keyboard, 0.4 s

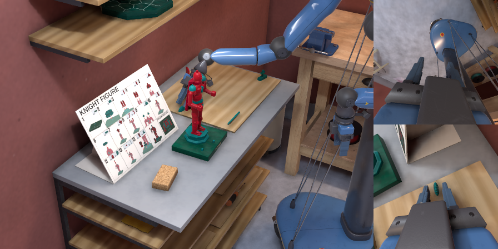R -10 1267 1994, -45 77 -45, -70 0 72, 33. L 589 1239 1643, 7 100 1, -7 0 100, 58. Base. Camera 2170, 0 57 82, 100 -1 0

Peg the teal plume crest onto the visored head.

R> a6 f12 s8
